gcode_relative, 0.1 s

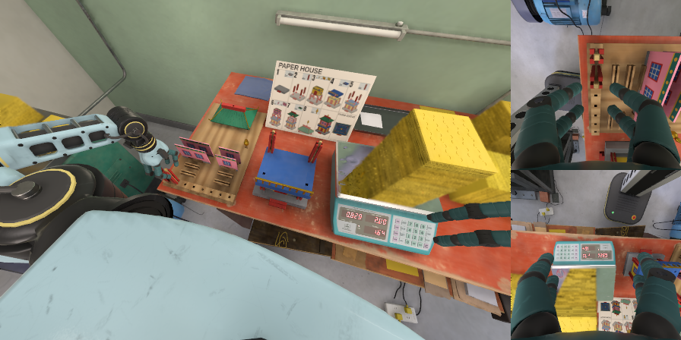R 302 -281 1196, 0 0 -100, -21 98 0, 112, tips 19 -66 131, 19 66 131, -19 66 131, -19 -66 131. L 260 450 946, 0 -1 -100, 99 15 0, 37, tips 19 26 131, 19 -27 131, -19 -26 131, -19 26 131. Base. Head 25 60. Camera 112 29 1477, 45 21 -87, 43 -91 0

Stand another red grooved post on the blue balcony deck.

T2 G91 G1 X-0.1 Y0.0 Z-3.8 A0.0 B0.0 C0.0 S33.9
T2 M100 (thumb) 0.0 -4.2 0.1
T2 M100 (index) 0.0 3.9 0.0
T2 M100 (middle) 0.0 2.8 -0.2
T2 M100 (ring) 0.0 -3.1 0.1
